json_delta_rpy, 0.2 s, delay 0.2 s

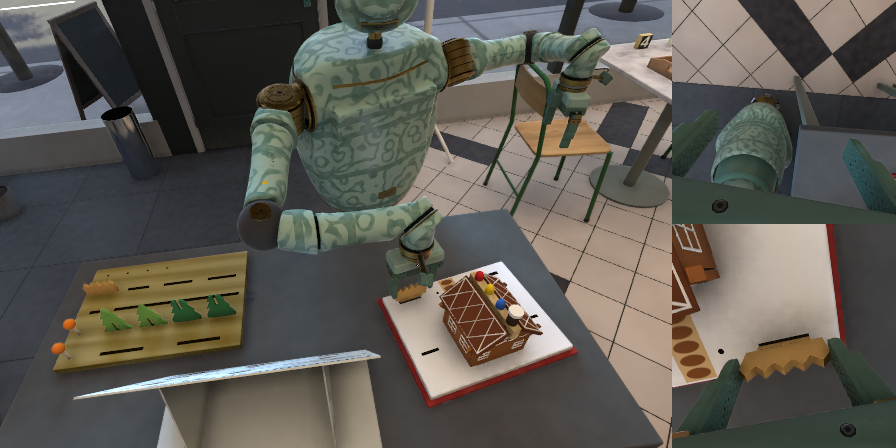R 449 -120 53, 0 0 -100, -16 -99 0, 76. L 298 433 200, 0 0 -100, 88 -48 0, 110. Base. Camera 869 -467 763, -67 28 -69, 45 89 -7

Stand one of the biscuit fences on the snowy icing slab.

{"right": {"position": {"x": 0.3, "y": -0.1, "z": -5.9}, "grip": 0.67}}
